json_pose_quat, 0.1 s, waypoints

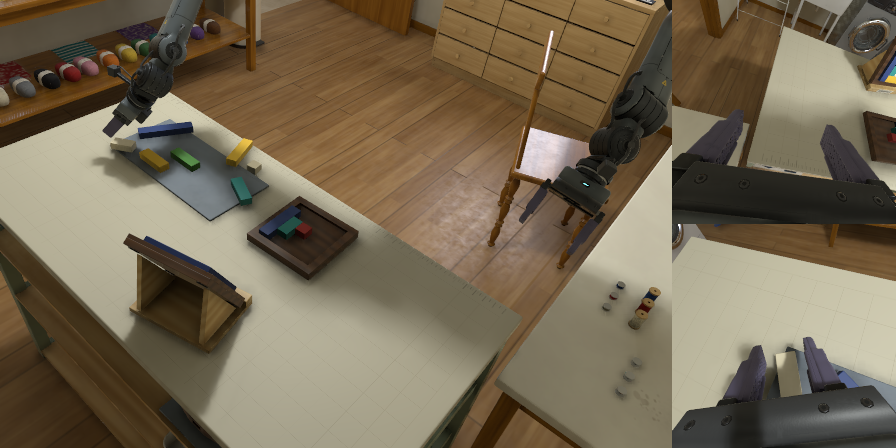R 212 -683 75, 8 -64 -77, -99 -13 -1, 47. L 387 403 251, 68 -36 -64, -36 -92 13, 94. Base. Camera 1255 179 939, -72 -16 -68, -30 95 10
{"right": {"position": [0.212, -0.683, 0.075], "rotation": [0.224, 0.704, -0.622, 0.258], "gripper": 0.047}, "left": {"position": [0.387, 0.403, 0.251], "rotation": [0.137, 0.895, -0.138, 0.402], "gripper": 0.094}, "base": [0.000, 0.000, 0.000]}

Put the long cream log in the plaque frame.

{"right": {"position": [0.214, -0.683, 0.056], "rotation": [0.225, 0.706, -0.620, 0.258]}}
